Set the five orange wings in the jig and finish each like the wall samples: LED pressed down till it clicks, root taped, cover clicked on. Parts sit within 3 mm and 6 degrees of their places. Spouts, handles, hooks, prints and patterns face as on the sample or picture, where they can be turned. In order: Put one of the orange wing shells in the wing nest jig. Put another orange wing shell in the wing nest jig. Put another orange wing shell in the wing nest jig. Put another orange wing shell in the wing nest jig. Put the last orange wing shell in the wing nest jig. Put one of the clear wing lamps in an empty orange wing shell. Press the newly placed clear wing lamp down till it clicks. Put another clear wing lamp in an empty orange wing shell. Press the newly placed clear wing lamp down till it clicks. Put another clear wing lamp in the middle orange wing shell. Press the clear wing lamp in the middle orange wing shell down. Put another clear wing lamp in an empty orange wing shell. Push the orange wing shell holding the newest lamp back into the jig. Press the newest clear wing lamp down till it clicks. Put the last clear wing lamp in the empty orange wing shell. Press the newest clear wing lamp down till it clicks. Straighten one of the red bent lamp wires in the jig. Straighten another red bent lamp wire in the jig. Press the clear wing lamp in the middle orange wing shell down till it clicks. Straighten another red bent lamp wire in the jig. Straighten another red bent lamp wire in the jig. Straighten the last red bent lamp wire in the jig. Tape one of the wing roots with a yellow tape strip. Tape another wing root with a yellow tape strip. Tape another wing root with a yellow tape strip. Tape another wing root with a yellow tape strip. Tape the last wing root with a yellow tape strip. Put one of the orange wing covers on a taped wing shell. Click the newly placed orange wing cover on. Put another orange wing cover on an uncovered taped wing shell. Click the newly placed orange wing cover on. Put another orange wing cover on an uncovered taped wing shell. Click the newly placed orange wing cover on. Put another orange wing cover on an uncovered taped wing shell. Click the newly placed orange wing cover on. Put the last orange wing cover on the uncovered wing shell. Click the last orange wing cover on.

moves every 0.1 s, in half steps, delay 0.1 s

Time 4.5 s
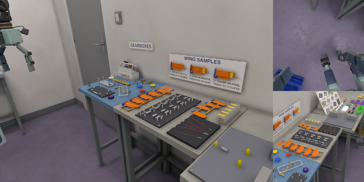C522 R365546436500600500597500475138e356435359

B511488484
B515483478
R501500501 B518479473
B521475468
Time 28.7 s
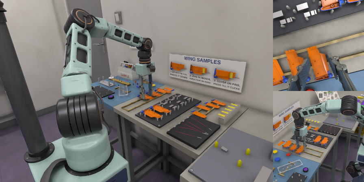C522 R510602475499600499424499435049e450502419

hold
hold
R500500500500500500491
hold
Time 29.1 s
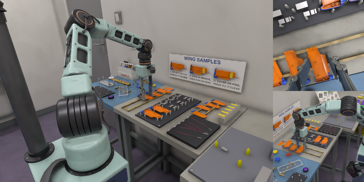C522 R510603475499600499424499435049e450503419

hold
hold
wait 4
R500484500
R501466496e496492493
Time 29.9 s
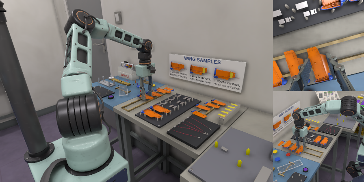C522 R510603475499600499424499435042e450503419

R518458476
R537460456
R555474434499502501500
R562490424499504501500
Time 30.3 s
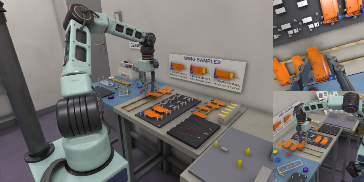C522 R516594469500600500424499435042e451499416

R565500418
R564500420500502500500e529482484
R564500423e528488488
R555504431500502500500
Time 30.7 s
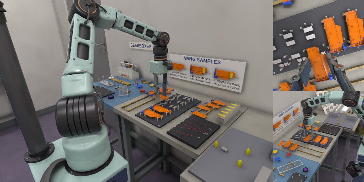C522 R530594451499600500423499437042e458494412

R540512450
R525516471
R511512488499500499500
hold
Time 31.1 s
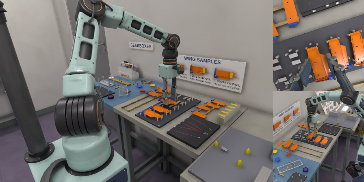C522 R538596442498600500422499437042e464492410

hold
R500500500
hold
R500506500
R499518501501500499500
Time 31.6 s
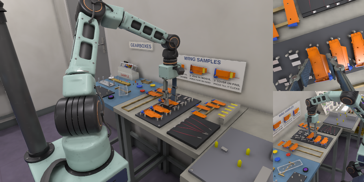C522 R538596442499600500422499437042e464493411

R499522501
R500520500501498499500
R501512499
R500504500
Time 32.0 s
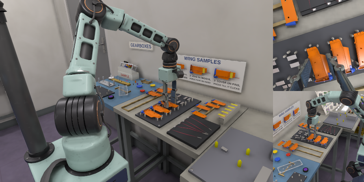C522 R538600442500600501423500437042e464493411

hold
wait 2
R500500500500500500507
hold
hold
